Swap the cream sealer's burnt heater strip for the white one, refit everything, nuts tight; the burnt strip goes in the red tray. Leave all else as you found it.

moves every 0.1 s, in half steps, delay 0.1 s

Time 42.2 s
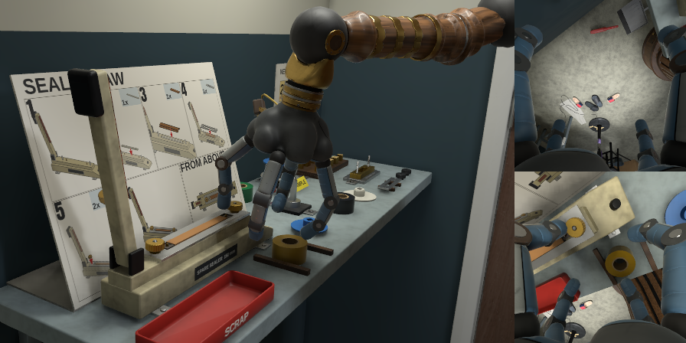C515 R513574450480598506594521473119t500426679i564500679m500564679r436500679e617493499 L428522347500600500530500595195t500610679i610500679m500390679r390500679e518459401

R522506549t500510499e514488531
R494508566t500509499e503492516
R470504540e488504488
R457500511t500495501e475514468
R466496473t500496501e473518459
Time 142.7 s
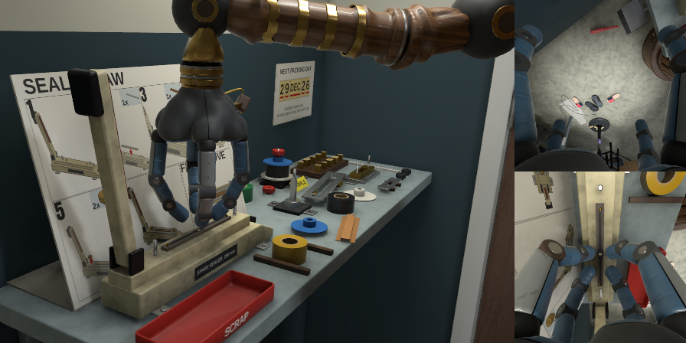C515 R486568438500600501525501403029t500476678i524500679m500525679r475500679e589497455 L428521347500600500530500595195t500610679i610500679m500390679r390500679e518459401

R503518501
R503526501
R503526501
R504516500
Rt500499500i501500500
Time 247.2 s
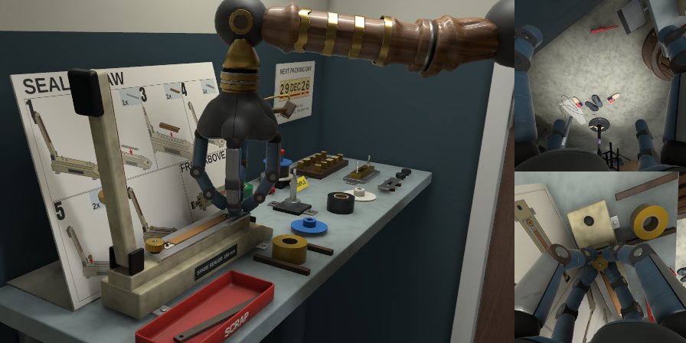C515 R499572459500600500484500401018t500482679i518499678m501520679r480501675e603500458 L428521347500600500530500595195t500610679i610500679m500390679r390500679e518458401

R500498500500592500500
R498498501500592500500
R498498501500592500500
R498498501500592500500i481505489m496478488r511501495
R498498501502592499500
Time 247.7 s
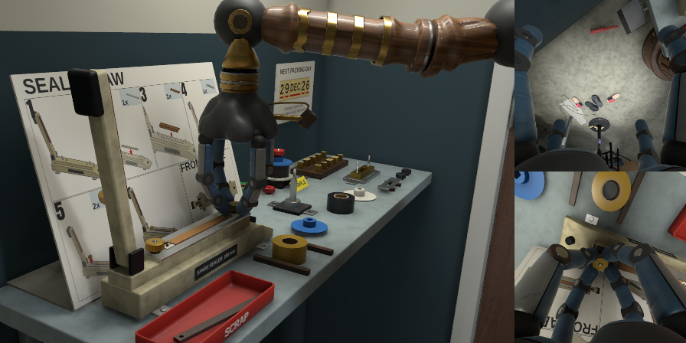C515 R499572459500600500413500450018t500482679i519499678m501520679r480501675e603500458 L428521347500600500530500595195t500610679i610500679m500390679r390500679e518458401

R498498501502592499500
R499498503501592502500
R499498503501592502500
R499498503500568500500
R499498503500530500500
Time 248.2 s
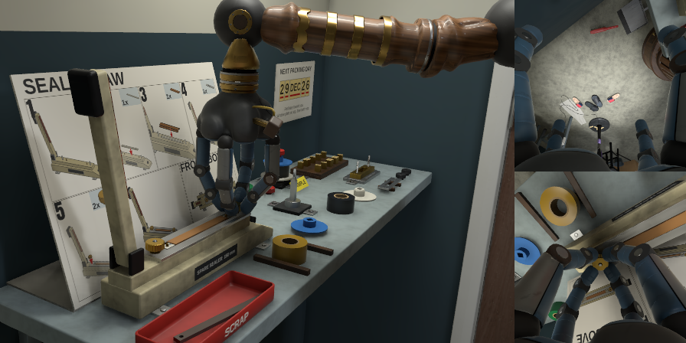C515 R499572459500600500407500536018t500482679i519499678m501520679r480502676e603500457 L428521347500600500530500595195t500610679i610500679m500390679r390500679e518458401

Rm495477487r511500494
hold
hold
R502498504501524502500
R502498504501562502500
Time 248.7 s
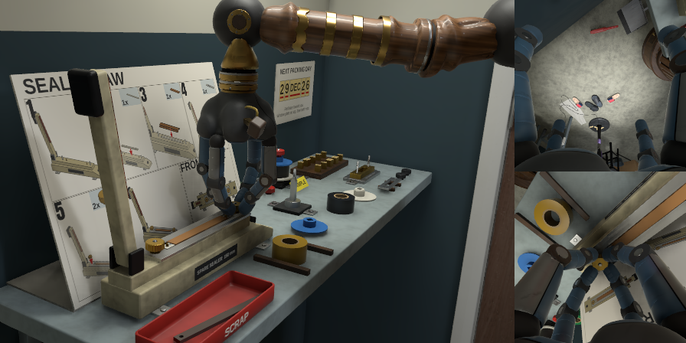C515 R498572458501600500412501548018t500482679i518499678m501520679r480502676e603500457 L428521347500600500530500595195t500610679i610500679m500390679r390500679e518458401

R502498504500584500500
R502498504500590500500
R502498504500592500500
R502498504500592500500
R502498504500592500500
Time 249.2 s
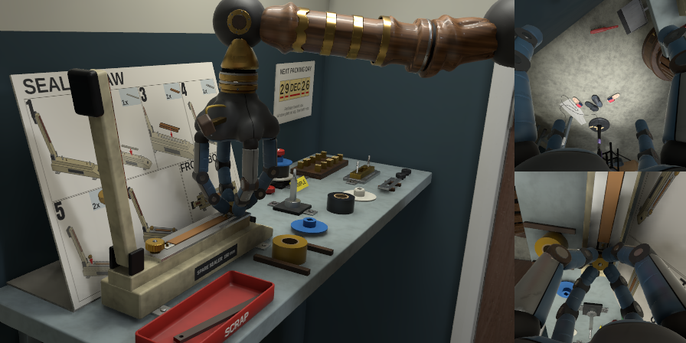C515 R498572459500600500469500595018t500482679i518499678m501520679r480502676e603500457 L428522347500600500530500595195t500610679i610500679m500390679r390500679e518458401

R503498503501592502500t501515491i482506489r512500493
R503498503501592502500
R503498503500592500500
R503498503500590500500
R503498503500566500500t501514492i482507490m493477487r512498494
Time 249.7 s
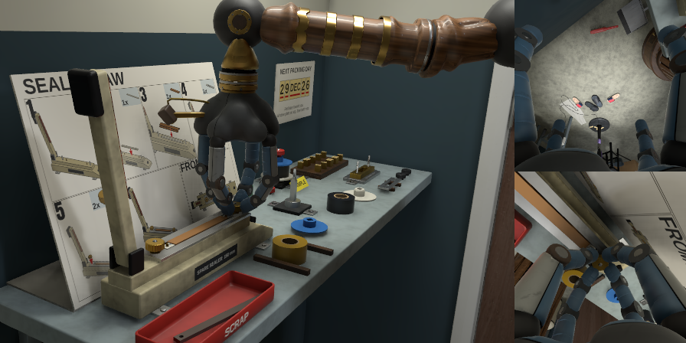C515 R498572459500600500553500584018t500482679i518499678m502520679r480504675e603500457 L428522347500600500530500595195t500610679i610500679m500390679r390500679e518458401

R505496502500530500500
Rt501515492i483508490m491477487r512495493
R504498500t501515492
Rt501514492i485505491m494478487r512496493
Rt501507497i493504496m496489495r506497497
Rt500499500i501500500m500500501r501500500
